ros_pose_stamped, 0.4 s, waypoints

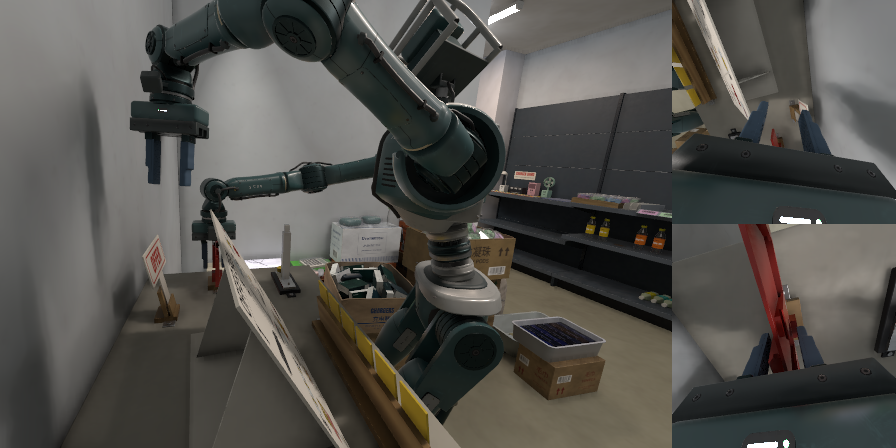R 588 -27 67, 0 1 -100, -89 -45 0, 36. L 520 266 326, 0 11 -99, 100 4 0, 44. Base. Camera 189 772 377, 8 -98 -20, -99 -9 7
right_pose: {position: {x: 0.5885, y: -0.0268, z: 0.0665}, orientation: {x: -0.852, y: 0.524, z: 0.005, w: 0.005}}
right_gripper: {position: 0.0359}
left_pose: {position: {x: 0.5199, y: 0.2661, z: 0.3264}, orientation: {x: -0.691, y: -0.720, z: -0.038, w: 0.040}}
left_gripper: {position: 0.0437}
base: {forward: 0.0000, left: 0.0000, turn_left: 0.000}

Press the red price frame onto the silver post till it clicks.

right_pose: {position: {x: 0.5889, y: -0.0271, z: 0.0668}, orientation: {x: -0.852, y: 0.524, z: 0.005, w: 0.005}}
right_gripper: {position: 0.0000}
base: {forward: 0.0000, left: 0.0001, turn_left: 0.000}
